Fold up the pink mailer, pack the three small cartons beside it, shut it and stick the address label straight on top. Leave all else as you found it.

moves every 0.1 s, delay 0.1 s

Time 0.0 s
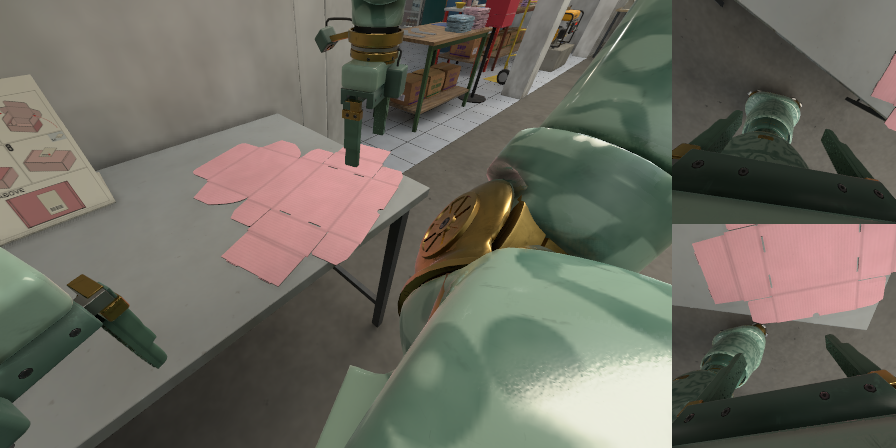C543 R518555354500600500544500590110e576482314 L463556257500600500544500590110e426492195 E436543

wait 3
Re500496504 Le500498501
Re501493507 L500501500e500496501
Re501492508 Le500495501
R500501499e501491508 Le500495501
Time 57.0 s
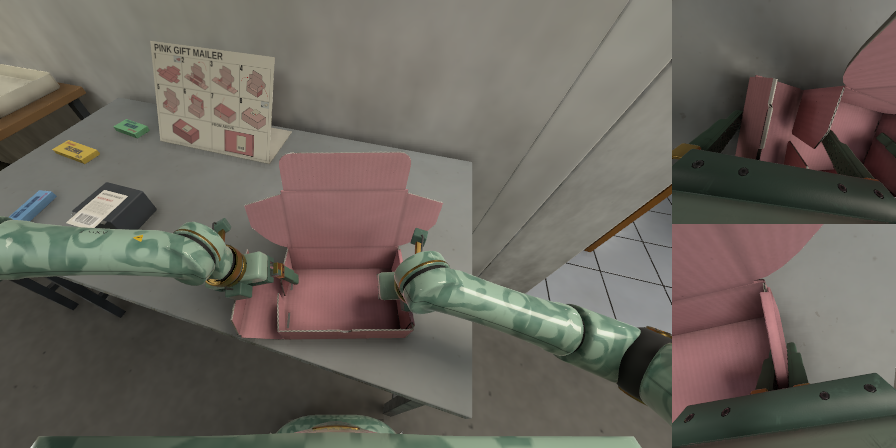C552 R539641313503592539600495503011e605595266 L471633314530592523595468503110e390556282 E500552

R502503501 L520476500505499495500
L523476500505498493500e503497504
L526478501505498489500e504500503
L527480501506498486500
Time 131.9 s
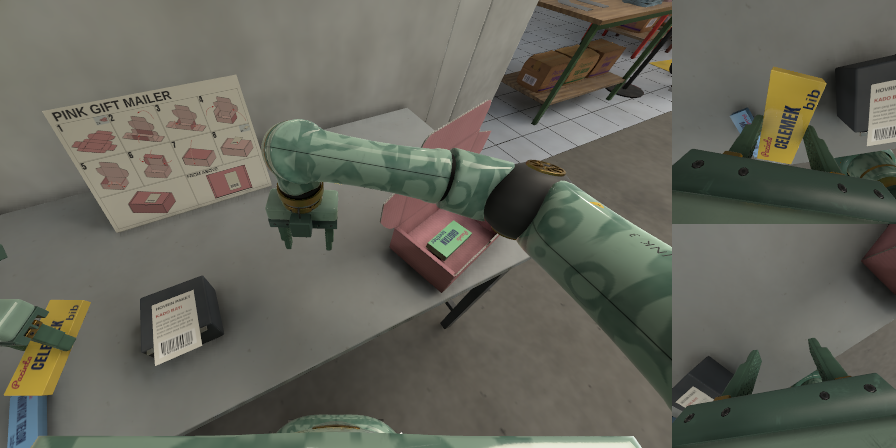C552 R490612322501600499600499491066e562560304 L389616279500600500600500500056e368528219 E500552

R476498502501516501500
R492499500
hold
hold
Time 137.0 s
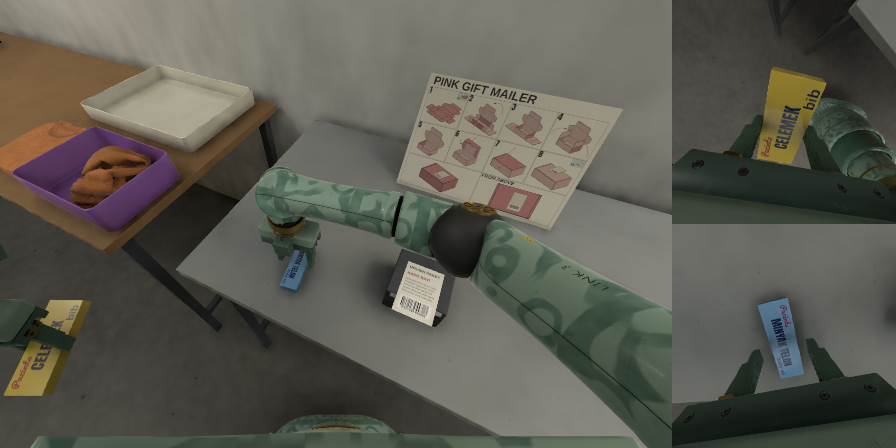C552 R483638328501600498596499472061e547571298 L389616279500600500600500500056e368528218 E500552

R500519500501500501460
R500511500501500501460
R501504500501500500460
hold
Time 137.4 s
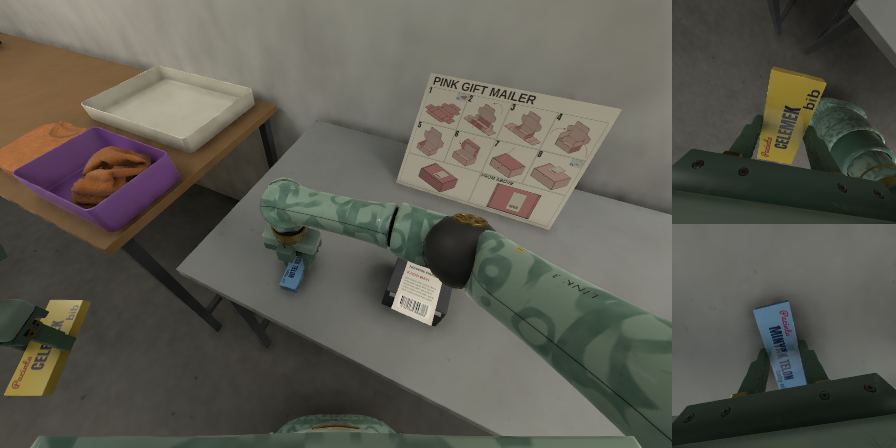C552 R483644329500600499596500472039e546574296 L389616279500600501600500500056e368528219 E500552

R501503500500500500500
R501497500
R501488500
R500472500
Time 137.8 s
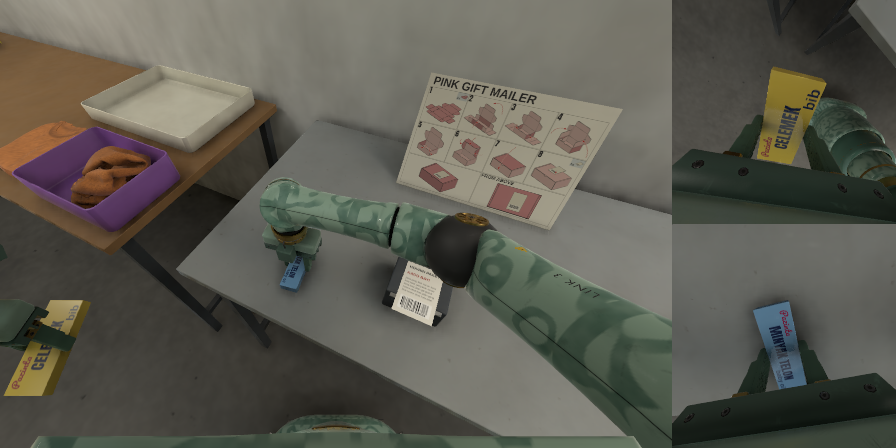C552 R483643328500600499596500472039e546574296 L389616279500600500600500500056e368528218 E500552

R500459499
R501454500
R500457500
R500474500
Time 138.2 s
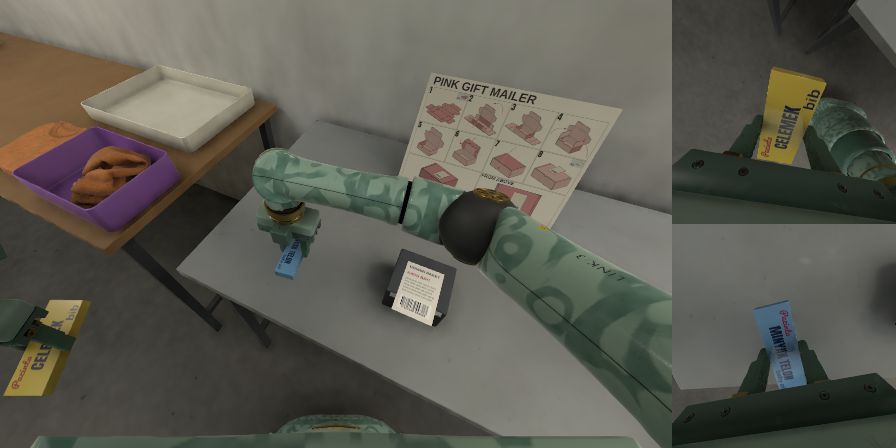C552 R483625328500600500596500472039e550567300 L389616279500600500600500500056e368528218 E500552

R501490500
hold
R500499500
R503499498500498500500 L503499500500502500500
R521498489500488500500 L518500504499510501500
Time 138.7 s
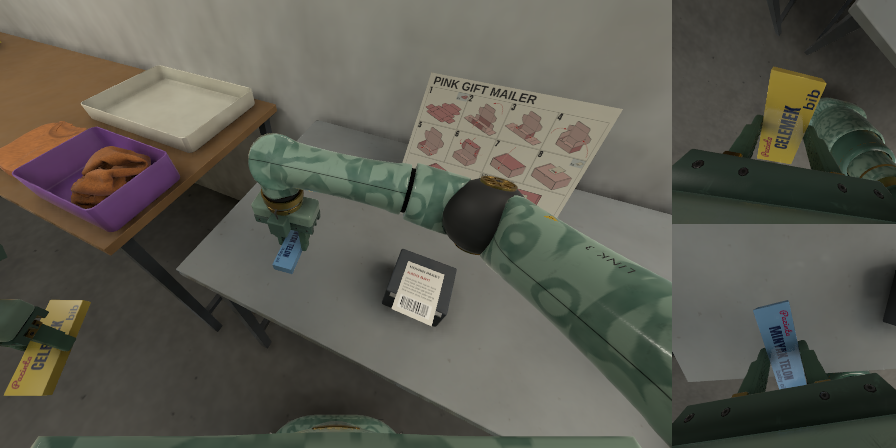C552 R483621328500600499596499472039e550563302 L389616279500600500600500500056e368528218 E500552

R540498480500478500500 L534501509498518502500
R549498477500474500500 L542501511498521502500
R550499476499474500500 L542502511498522502500
R548499475499474499500 L541502510498522502500
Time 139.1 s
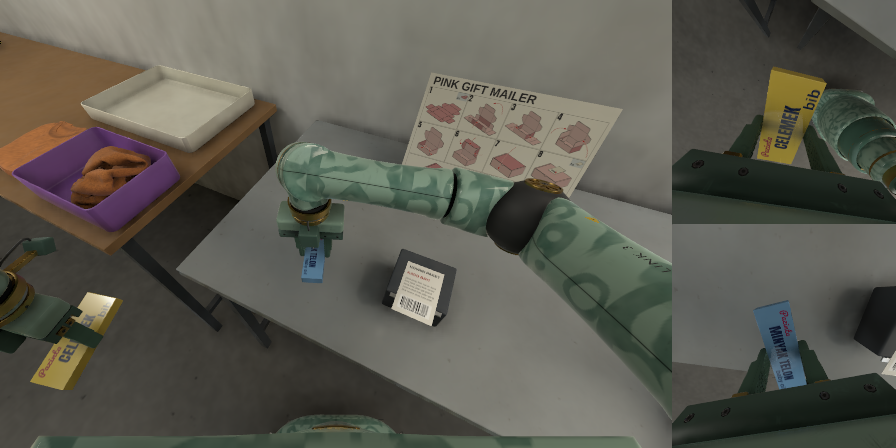C552 R497620321499600500600501500039e567566302 L402617283497600498597502477056e366534227 E500552

R548498475499473499500 L541501511498523502500
R549498476499473499500e547505485 L541501511498522502500
R549499476499473499500e546505481 L542502511498522502500
R549499475499473499500e546502478 L541502511498522502500
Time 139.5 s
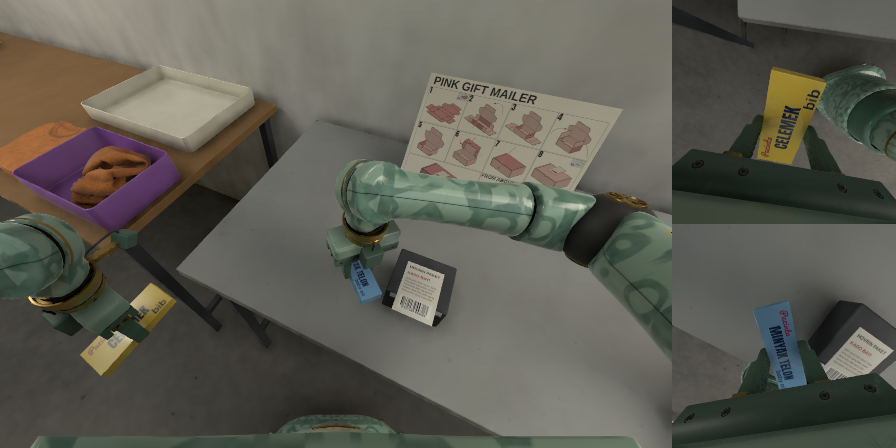C552 R519619311499600500592501539039e590568297 L420617287493600497583504445056e369547245 E500552

R548498476499474499500e545500474 L541501511498522501500e522522546
R547499477499473499500 L541501511498522501500
R545501479500473499500 L541501511499522502500
R539501483500473499500 L542502511499522502500
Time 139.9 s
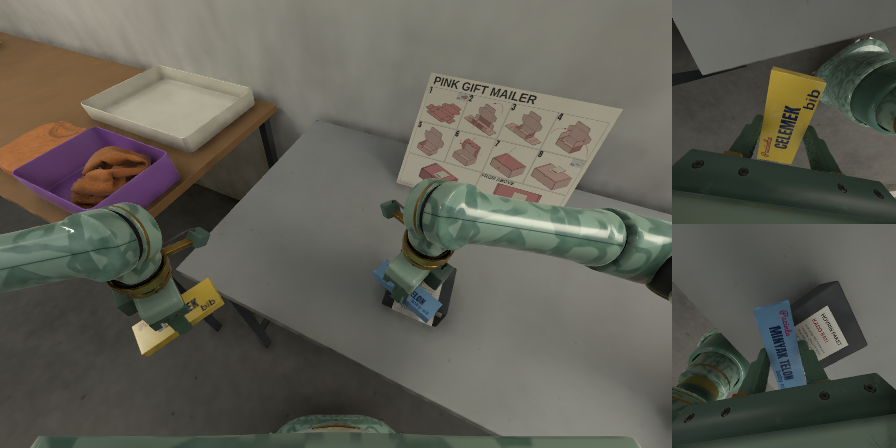C552 R540619300499600499569501573039e611568286 L438618293489599497559504420056e378558266 E500552

R532502487499473499500 L542502511498522502500
R528503490499474499500 L540501511498522502500
R528503490500474500500 L541501511498522502500
R529503490500474500500 L542501511498522501500
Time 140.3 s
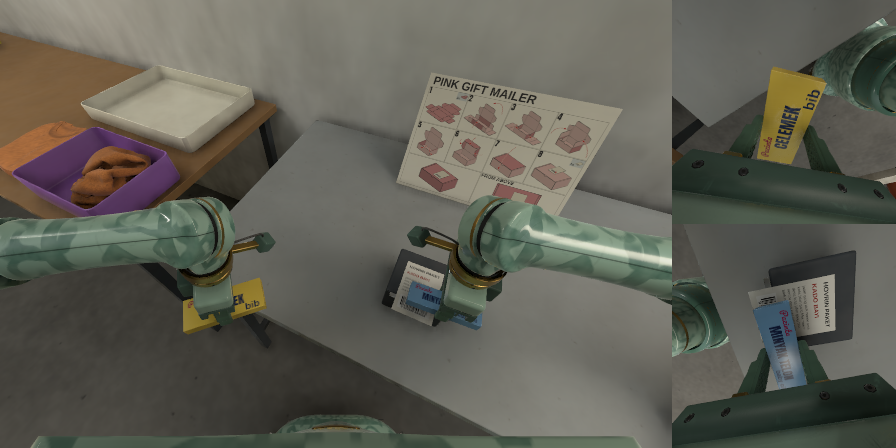C552 R555620294500600499534501594039e624567273 L457619298484599499528503404056e395564284 E500552

R527503491500476500500 L539501510499521501500
R516501494500485500500 L523501506500513501500
hold
L499500500500500499500
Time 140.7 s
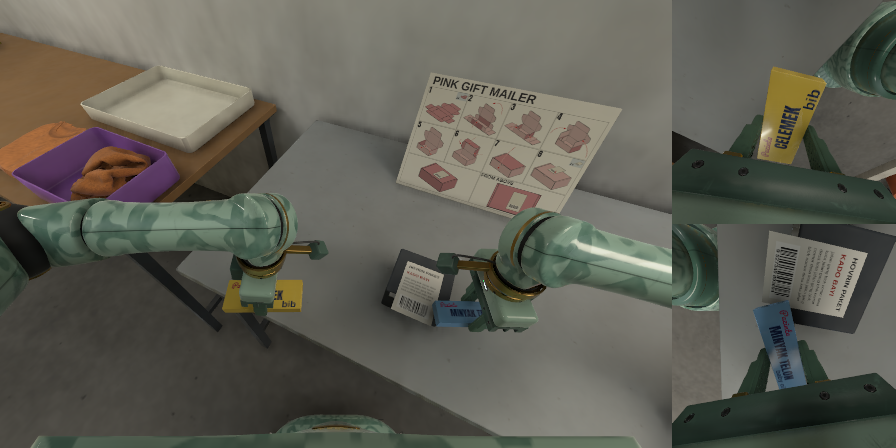C552 R565621291499600499501501600039e631564262 L472620302481598501500501400056e410566294 E500552

hold
R501500500
hold
hold
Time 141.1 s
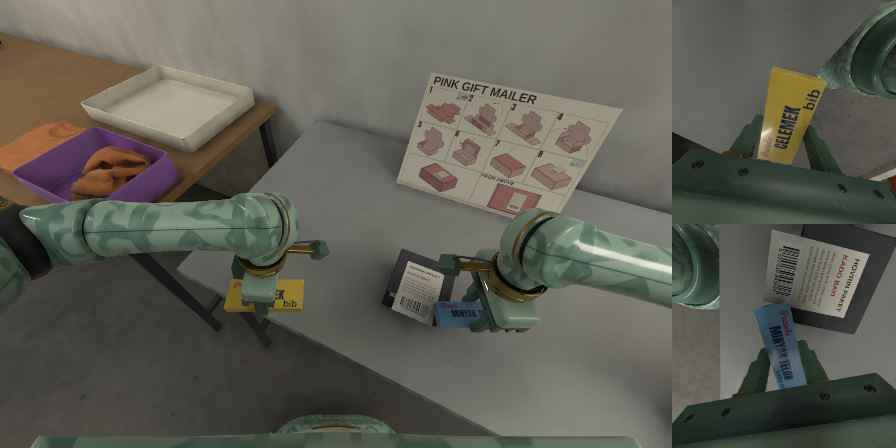C552 R565621291500600499501501600039e632564262 L472620302482598501500501400056e410566294 E500552

hold
L499499499
L499499499e499503498
hold
hold
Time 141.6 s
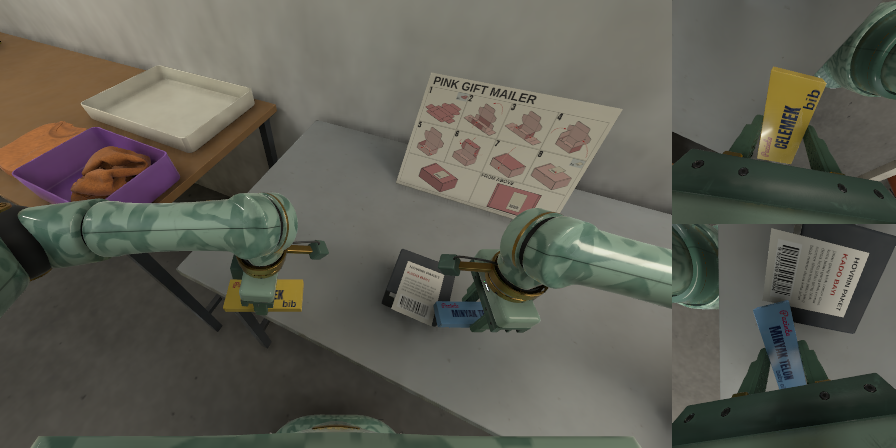C552 R565621291500600499501501600039e632564262 L472620302482598501500501400056e410567294 E500552

L500499500
R500495500e499496500 L500495500e500482505
R500487500e499486500 L499487499e500463507
R500479499e500477500 L499479499e501454505
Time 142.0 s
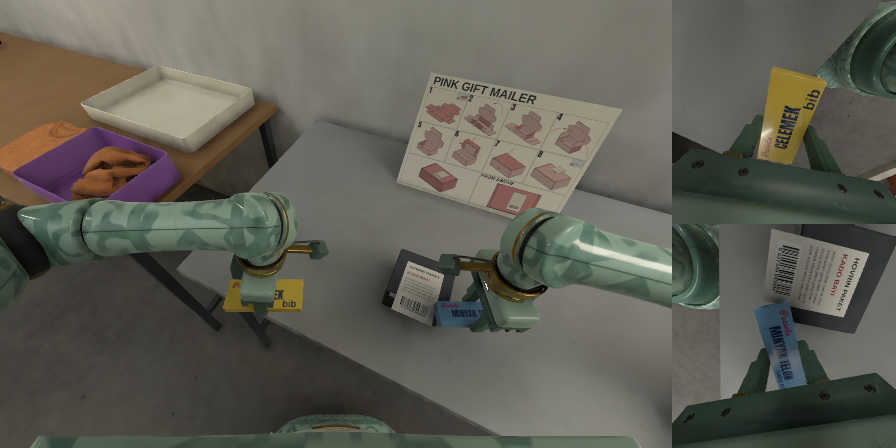C552 R565621291500600499501501600039e632564262 L472620302482598501500501400056e410564295 E500552

R500474498e500473500 L500474499500500500500e502452504
R500476499e500475499 L500476500e503459502
R500480500500499500500e499478499 L500480500e502466499
R499481500e499478499 L500481500e502469498
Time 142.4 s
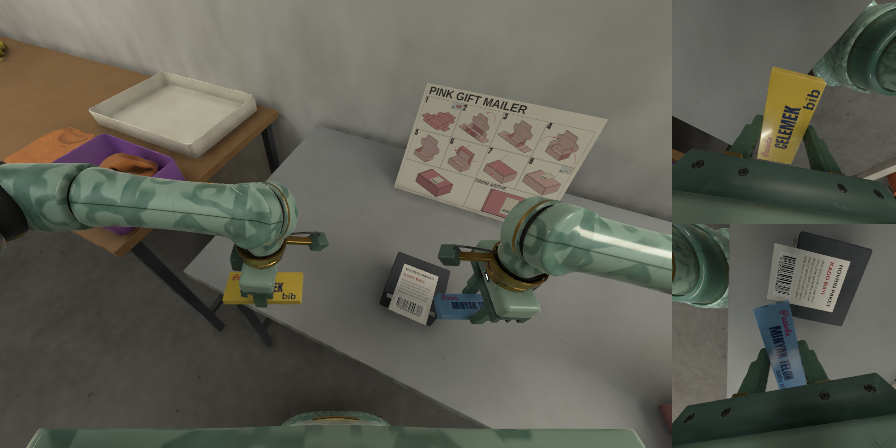C552 R565619294500600499501501600039e632561265 L472618305482598501500501400056e411552299 E500552

R500480500e499477498 L500479500e502468498
R500480499e499477498 L500480499e503467499
R500483499e499479499 L500483499e504469499
R500488500e498482498 L500488500e504474499
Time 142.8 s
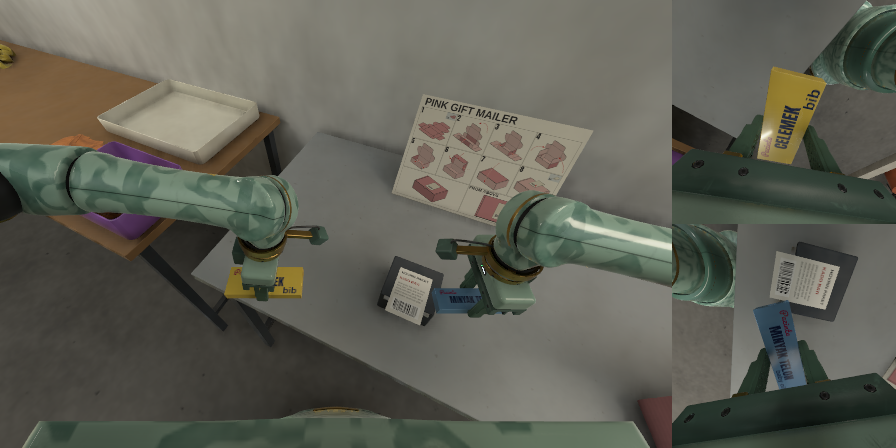C552 R565619297500600499500501600039e631560267 L472618308482598501500501400056e412547302 E500552

Re499491499 L500496500e503484500
hold
R500500500
hold
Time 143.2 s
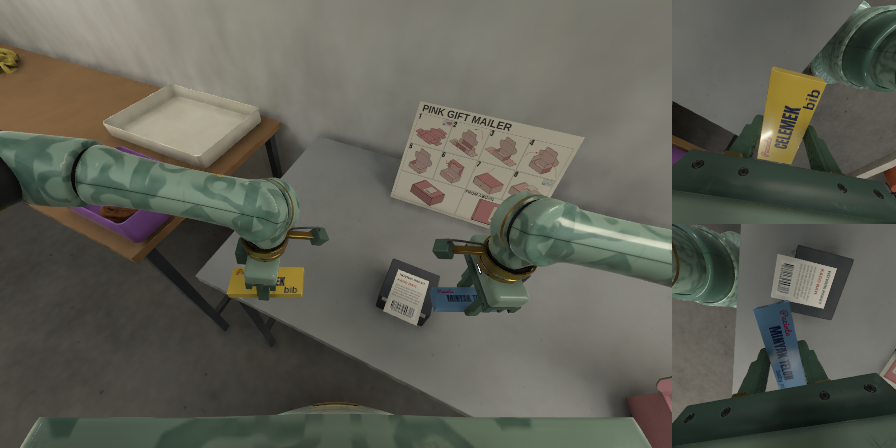C552 R565621298500600499500501600039e631560268 L472620309482598501500501400056e413545303 E500552

hold
hold
B498497500
B495493499
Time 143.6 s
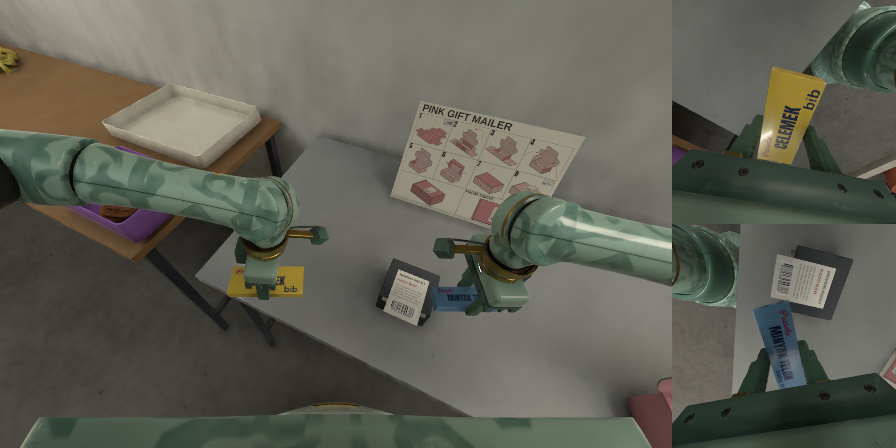C552 R565621298500600499500501600039e631560268 L472620309482598501500501400056e413544303 E500552

B492489498
B489485497
B487482496
B484478495
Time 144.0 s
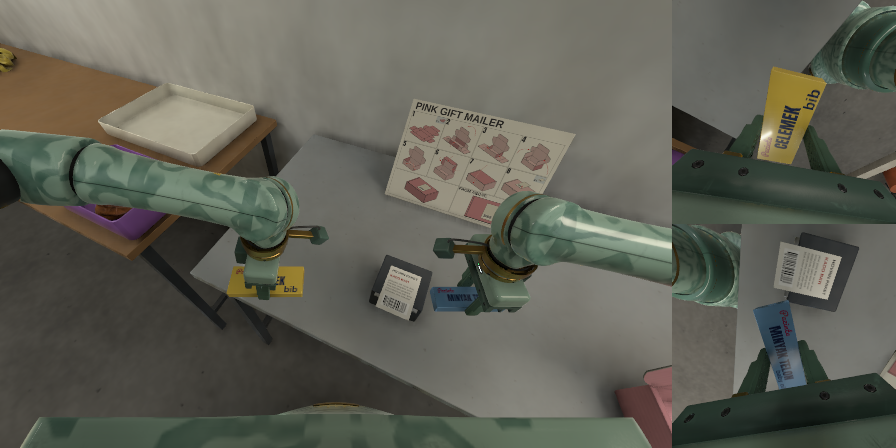C552 R565621298500600499500501600039e631560268 L472620309482598501500501400056e413544303 E500552

B481474494
B479471493
B477469493
B476467493
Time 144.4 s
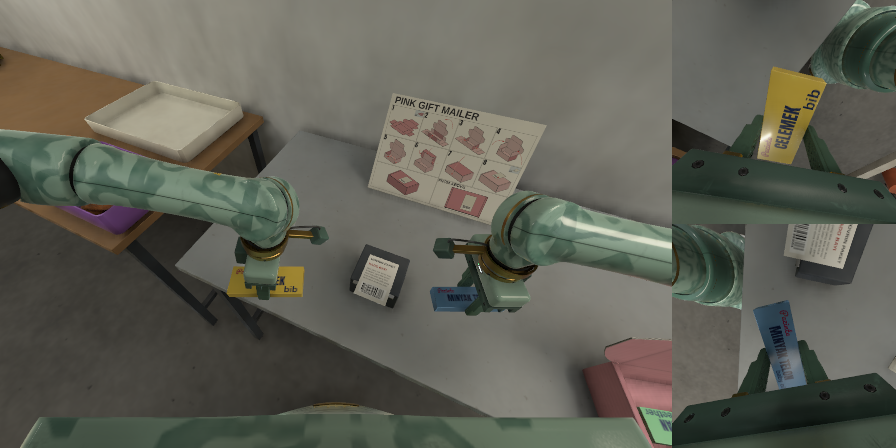C552 R565621298500600499500501600039e631560268 L472620309482598501500501400056e413544303 E500552

B475464492
B473463492
B472462492
B472462491
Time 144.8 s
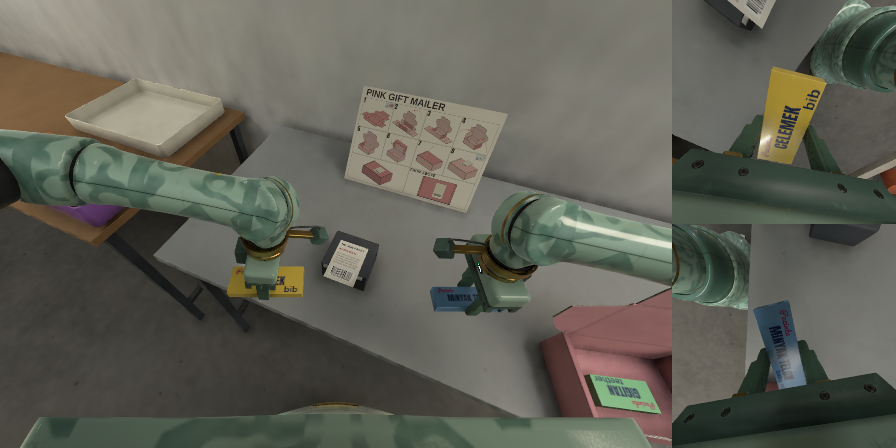C552 R565621298500600499500501600039e631560268 L472620309482598501500501400056e413544302 E500552

B472462491
B473463492
B473463492
B475464492
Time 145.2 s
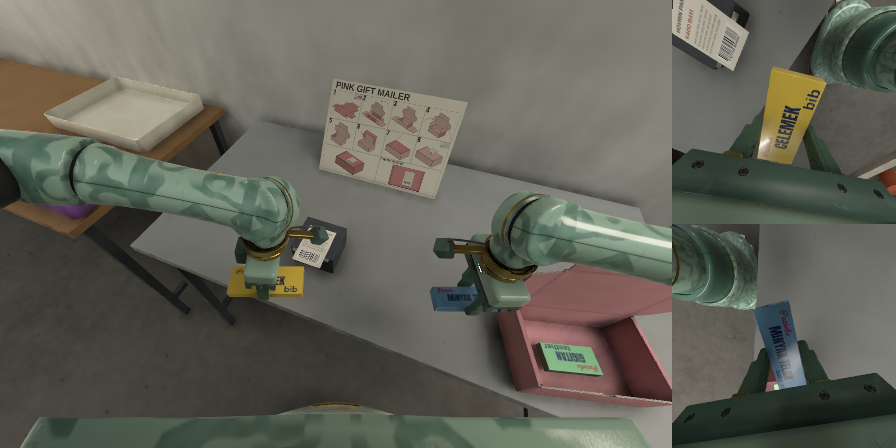C552 R565621298500600499500501600039e631560268 L472620309482598501500501400056e413544303 E500552

B476466493
B477469493
B479472493
B481474494
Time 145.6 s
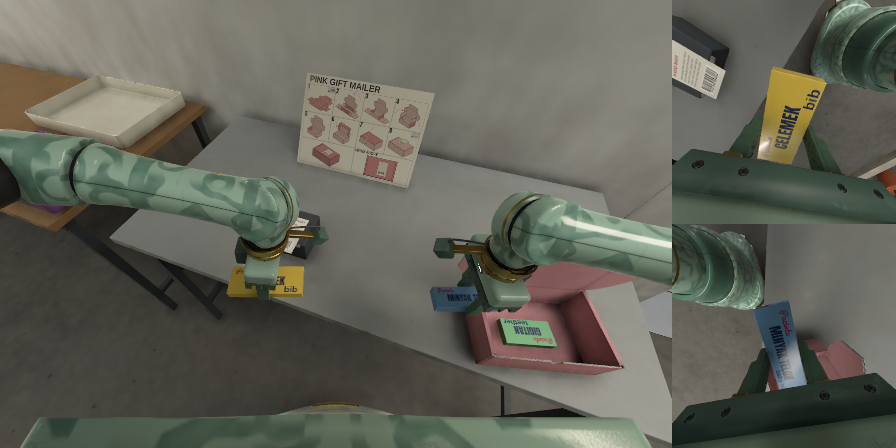C552 R565621298500600499500501600039e630560268 L472620309482598501500501400056e413544303 E500552

B484477495
B487481496
B489485497
B492489498
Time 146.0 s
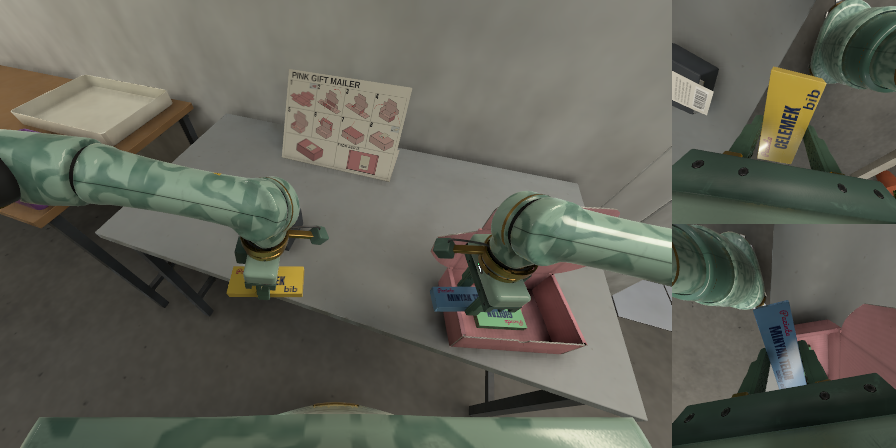C552 R565621298500600499500501600039e630560268 L472620309482598501500501400056e413544303 E500552

B495493498
hold
B500497500
B500491500
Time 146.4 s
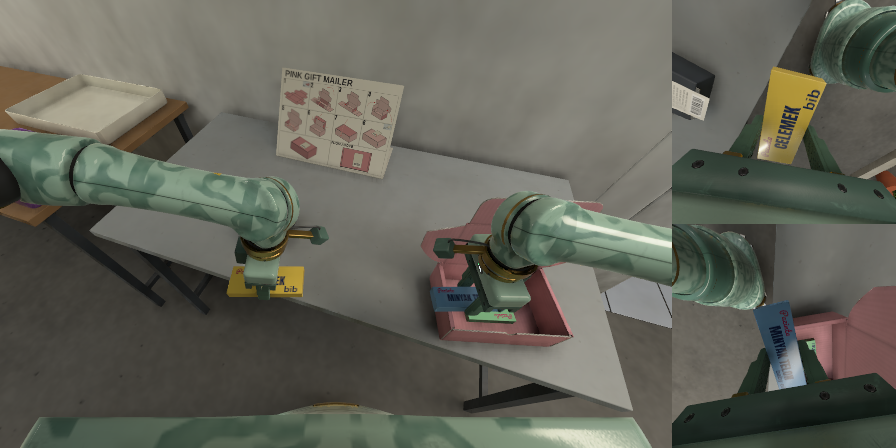C552 R565621298500600499500501600039e630560268 L472620309482598501500501400056e413544303 E500552

B500484499
B500478498
B500472498
B499466498
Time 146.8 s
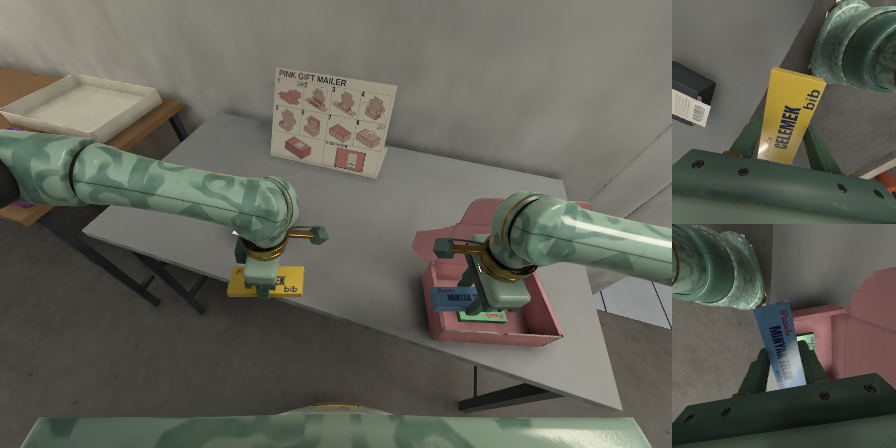C552 R565621298500600499500501600039e631560268 L472620309482598501500501400056e413544303 E500552

B499461498
B499457497
B499454497
B499451497
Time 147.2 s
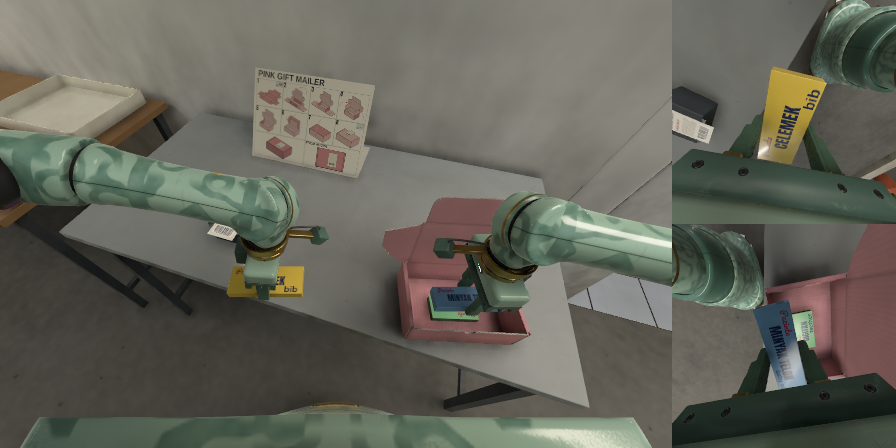C552 R565621298500600499500501600039e631560268 L472620309482598501500501400056e413544303 E500552

B499448496
B499447496
B499447497
B499449497
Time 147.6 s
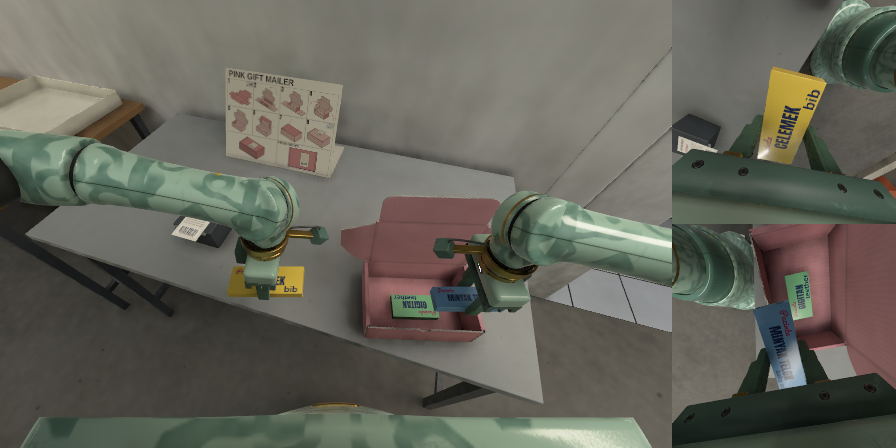C552 R565621298500600499500501600039e631560268 L472620309482598501500501400056e413544303 E500552

B499450497
B499452497
B499456497
B499460497
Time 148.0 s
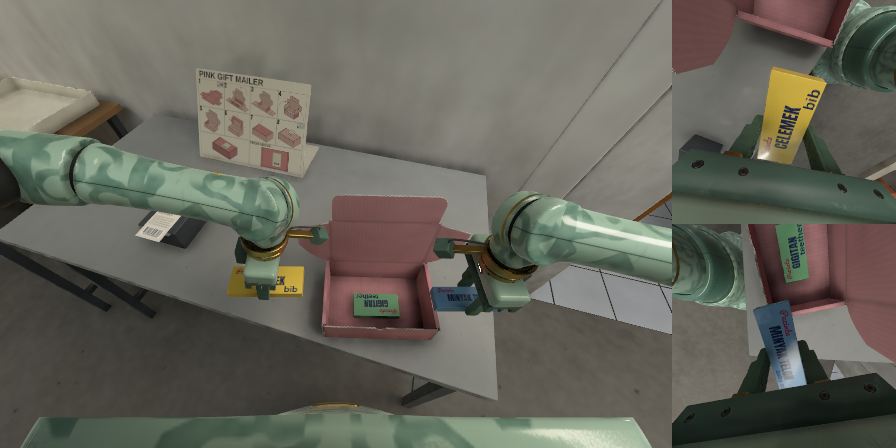C552 R565621298500600499500501600039e631560268 L472620309482598501500501400056e413544303 E500552

B499465497
B500471498
B500476499
B500482499
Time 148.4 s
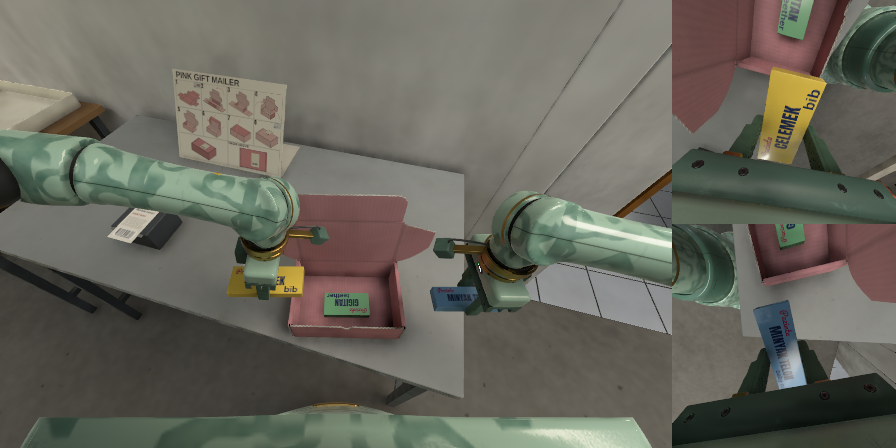C552 R565621298500600499500501600039e630560268 L472620309482598501500501400056e413544303 E500552

B500489499
hold
hold
hold
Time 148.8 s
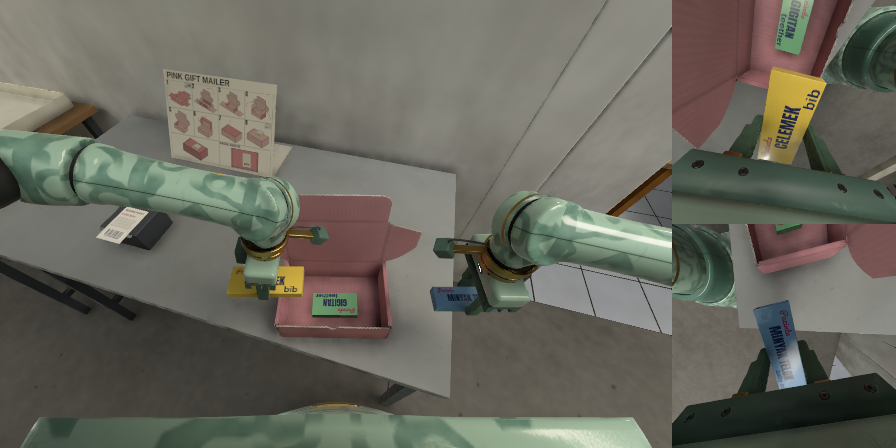C552 R565621298500600499500501600039e630560268 L472620309482598501500501400056e413544303 E500552

hold
hold
hold
hold
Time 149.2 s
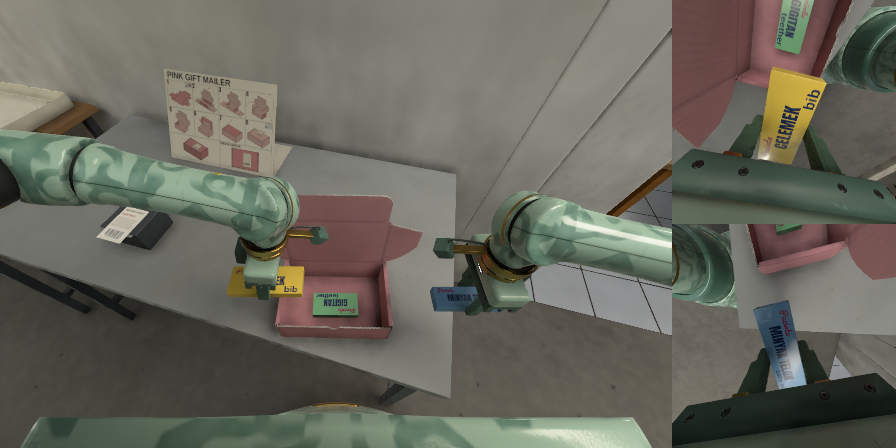C552 R565621298500600499500501600039e631560268 L472620309482598501500501400056e413544303 E500552

L521512502
L542524504
L550527506500501500500
L550527506
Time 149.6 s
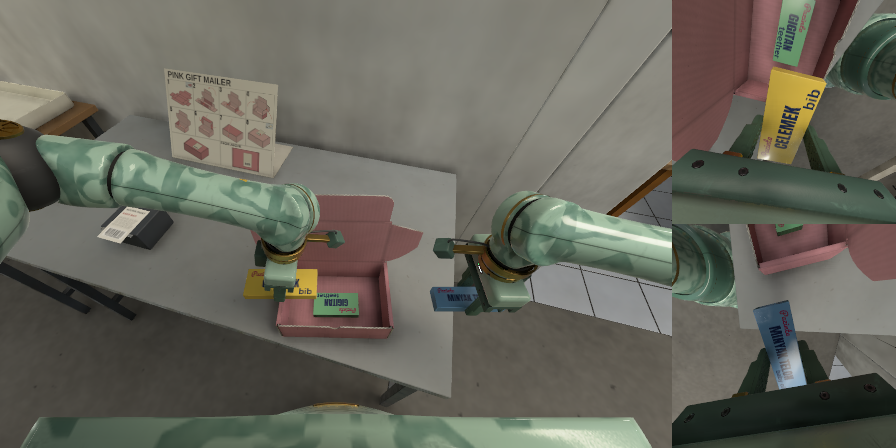C552 R565621298500600499500501600039e631560268 L481625310481598500500500400056e423549306 E500552

L548527505
L545525504501501499500
L528515503
L510504501
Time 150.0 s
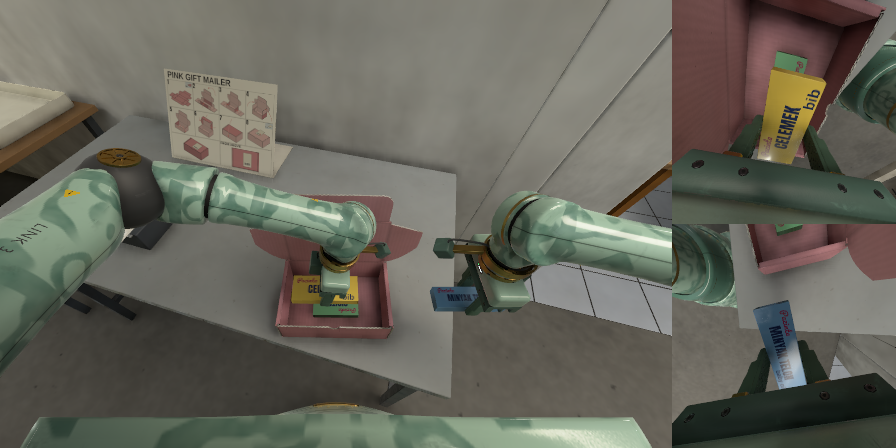C552 R565621298500600499500501600039e631560268 L502637313481598500499500400056e445559307 E500552

hold
hold
hold
hold
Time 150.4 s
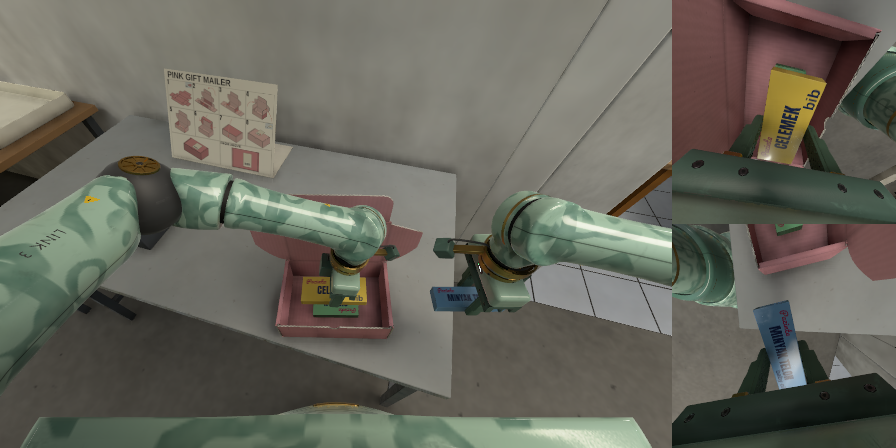C552 R565621298500600499500501600039e631560268 L504639313482598501499501400056e447560307 E500552

L501500500
L501500500
hold
hold
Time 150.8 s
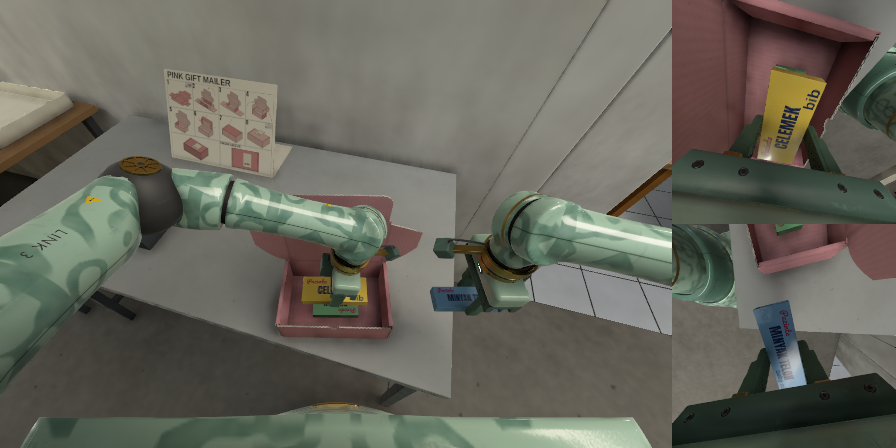C552 R565621298500600499500501600039e631560268 L505639313482598501499501400056e447560306 E500552

L500515500
L500532500
L500539499
L500537499
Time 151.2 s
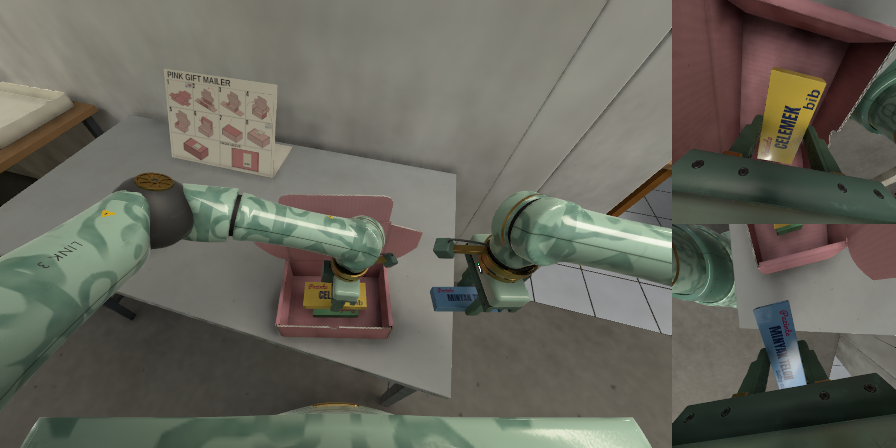C552 R565621298500600499500501600039e631560268 L505648313482598500499500400056e448565305 E500552

L500528499
L499517499500500499512
L499508500
hold
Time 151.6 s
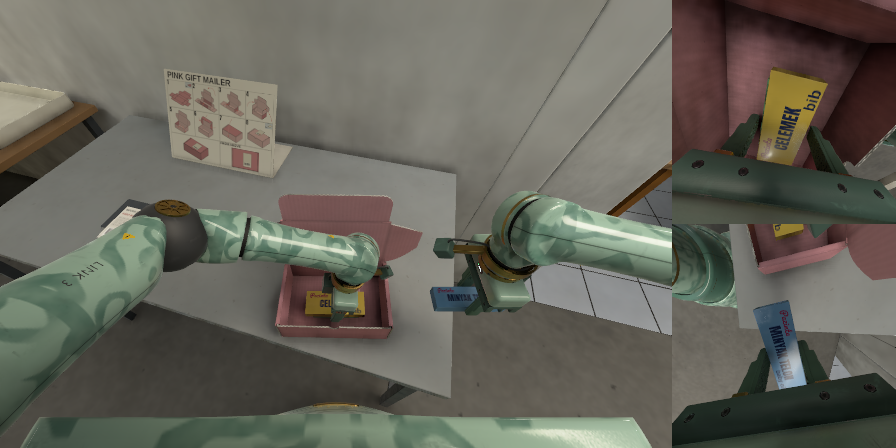C552 R565621298500600499500501600039e631560268 L505659313482598500499500400068e451573301 E500552

hold
L500498499
L500491499
L500483500
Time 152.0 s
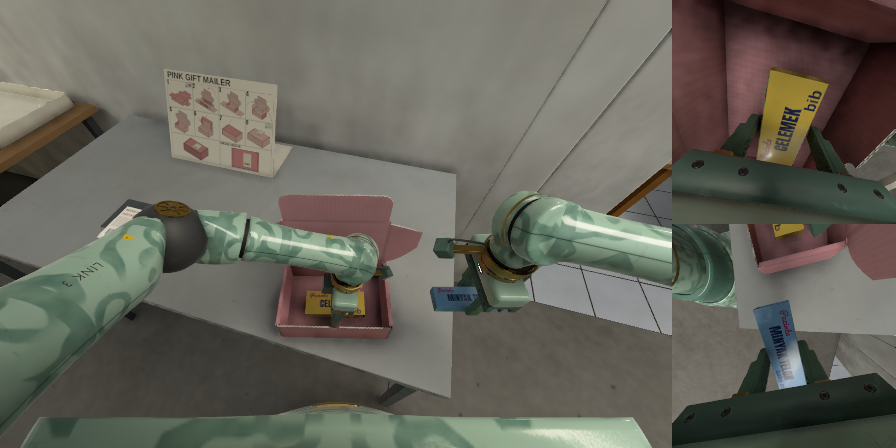C552 R565621298500600499500501600039e631560268 L505658313482598500499500400068e450573301 E500552

L500475500
L500468500
L500462500
L500461500500500501500
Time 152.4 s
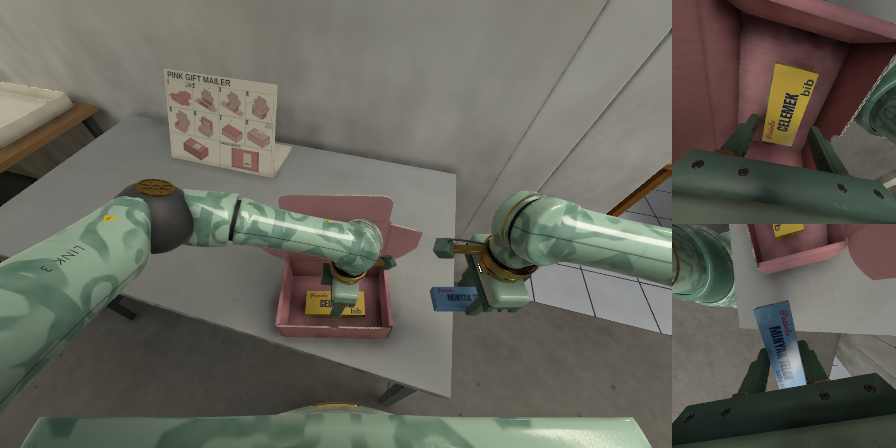C552 R565621298500600499500501600039e631560268 L505646313483599501499500400068e448567304 E500552

L500475500
L500492499
hold
hold
hold
